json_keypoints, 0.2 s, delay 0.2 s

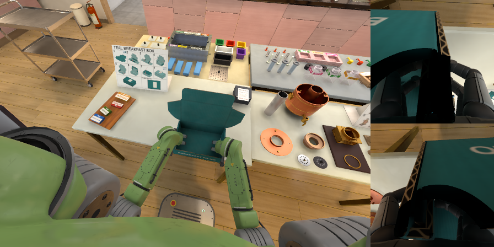R 451 -117 852, 41 0 -91, 0 100 1, 5, tips 18 -12 129, 18 9 128, -18 9 129, -18 -12 129. L 454 142 855, 44 1 -90, 0 100 1, 5, tips 18 10 129, 18 -11 128, -18 -11 128, -18 10 130. Base. Camera 99 15 1612, 52 11 -85, 21 -98 0
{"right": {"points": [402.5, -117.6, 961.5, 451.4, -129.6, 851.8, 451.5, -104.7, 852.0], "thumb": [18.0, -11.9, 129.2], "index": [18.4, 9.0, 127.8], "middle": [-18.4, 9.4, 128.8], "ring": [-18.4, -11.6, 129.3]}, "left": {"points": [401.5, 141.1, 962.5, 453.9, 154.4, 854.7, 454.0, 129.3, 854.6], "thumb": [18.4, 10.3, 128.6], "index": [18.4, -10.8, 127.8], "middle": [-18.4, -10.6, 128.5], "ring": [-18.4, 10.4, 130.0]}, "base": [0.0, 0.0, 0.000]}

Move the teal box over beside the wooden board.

{"right": {"points": [402.6, -117.1, 964.7, 451.6, -126.8, 855.1, 451.7, -106.8, 855.2], "thumb": [18.1, -6.9, 126.4], "index": [18.4, -0.9, 121.8], "middle": [-18.4, 1.4, 123.8], "ring": [-18.4, -2.0, 124.2]}, "left": {"points": [401.3, 140.8, 966.0, 453.9, 151.5, 858.3, 453.9, 131.5, 858.2], "thumb": [18.2, 6.3, 125.8], "index": [16.4, -1.8, 121.8], "middle": [-20.4, -4.6, 125.5], "ring": [-20.4, 1.4, 125.0]}, "base": [-0.1, -0.1, 0.000]}
